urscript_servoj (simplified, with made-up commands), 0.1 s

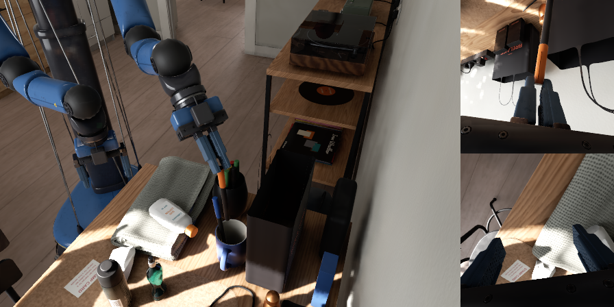R joints -28 35 67 0 -102 28, 572 48 148, 0 0 -100, 0 100 0, 94. L joints 2 48 63 -8 -66 2, 843 266 329, 71 15 -69, -11 99 11, 10. Torso joints 701. Camera 1312 104 762, -72 28 -63, 37 93 -1
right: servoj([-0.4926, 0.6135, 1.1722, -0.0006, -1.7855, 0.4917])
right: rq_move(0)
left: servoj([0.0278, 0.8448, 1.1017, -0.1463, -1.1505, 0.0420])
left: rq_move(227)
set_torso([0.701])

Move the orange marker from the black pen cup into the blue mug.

right: servoj([-0.4931, 0.6124, 1.1752, -0.0005, -1.7873, 0.4922])
left: servoj([0.0216, 0.8357, 1.0255, -0.1603, -1.0609, 0.0505])
left: rq_move(254)
